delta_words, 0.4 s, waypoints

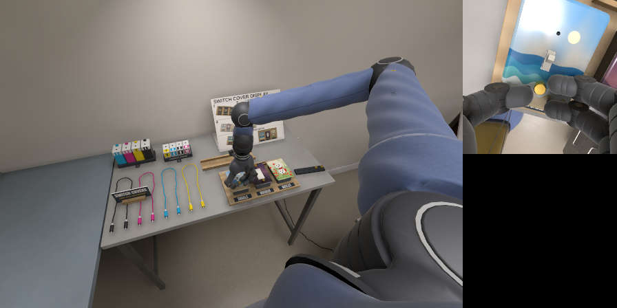R 40 714 556, -1 100 0, 85 1 53, 13, tips 0 -19 159, 15 17 160, -15 16 159. Base. Head -32 43. Camera 1636, 0 69 73, 100 0 0

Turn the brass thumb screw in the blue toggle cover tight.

R right 3 down 1 away 2 ccw 29 close 9t500505500i500495500m500496501 B500500501
